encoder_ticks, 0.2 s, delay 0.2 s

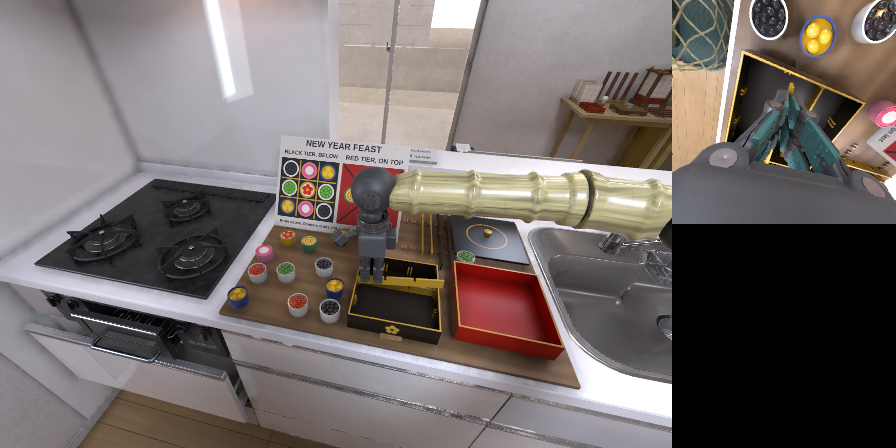R joints 98 32 82 115 95 87 -7, 627 -11 126, 0 -6 -100, 100 -1 0, 3. Torso joints 641. Base. Camera 135 10 652, 78 10 -61, 13 -99 0
3169,2413,2986,3357,3124,3042,1967,3,641,0,0,2048

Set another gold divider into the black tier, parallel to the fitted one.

3160,2408,2973,3365,3115,3029,2033,0,641,0,0,2048
